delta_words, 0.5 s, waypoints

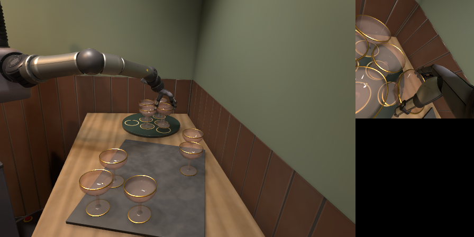R -34 388 1093, -2 100 0, 88 2 47, 81, tips 12 -11 103, 18 87 105, 3 86 106, -10 84 103. Base. Camera 525, 3 37 93, 100 -8 0

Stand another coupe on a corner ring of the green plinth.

R down 14 away 2 tipnear 2 tipright 1 close 11t499530503i499485503m501490501r500494500 B500500500
